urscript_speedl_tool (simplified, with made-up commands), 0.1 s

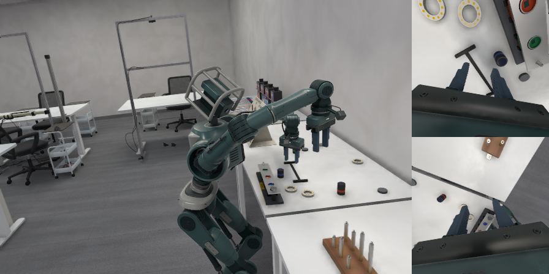R 374 419 1006, 1 100 1, -79 1 -62, 49. L 364 625 1366, 1 99 10, -72 -6 69, 45. Base. Camera 747, -3 32 95, 99 11 0

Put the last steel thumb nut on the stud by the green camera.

right: speedl(in_tool([0.000, 0.000, 0.000, 0.00, 0.00, 0.00]), a=5)
right: rq_move(142)
left: speedl(in_tool([-0.189, -0.001, 0.014, -0.08, -0.07, -1.29]), a=5)
left: rq_move(151)
set_base([0.000, 0.000, 0.00])
